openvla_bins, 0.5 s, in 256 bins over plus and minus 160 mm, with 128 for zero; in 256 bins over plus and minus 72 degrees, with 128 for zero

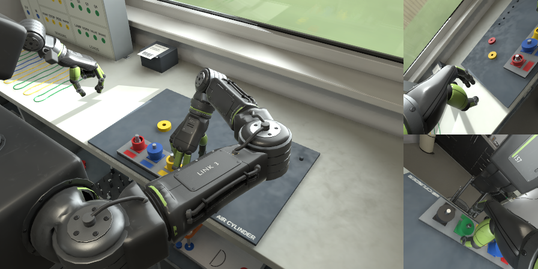R -24 83 887, 1 77 64, -58 53 -63, 59, tips 15 10 124, 24 84 125, 6 84 125, -10 40 66, -22 39 59. L -340 -135 1020, 2 77 64, -84 36 -40, 31, tips 15 -24 124, 24 -70 125, 6 -70 125, -10 -40 66, -21 -39 60. Base. Camera 709, -2 -76 -65

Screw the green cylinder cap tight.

128 133 133 127 82 90 155 128 128 128 128 128 128 128 128 128 128 128 128 128 128 128 128 128 128 128 128 128 81 128 128 128 128 128 128 128 128 128 128 128 128 128 128 128 128 128 128
